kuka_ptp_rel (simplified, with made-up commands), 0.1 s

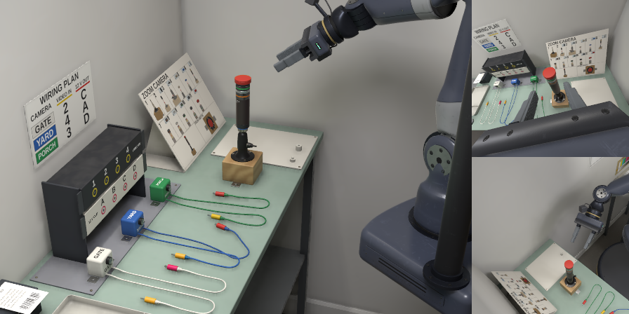R joints 2 5 105 59 44 98, 498 115 316, 58 57 -58, 70 -71 0, 54. Torso joints 406. Camera -671 1115 912, 70 -52 -49, -60 -80 0

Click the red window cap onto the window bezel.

PTP_REL {A1 0.92, A2 -0.53, A3 0.58, A4 0.78, A5 0.82, A6 -1.31}
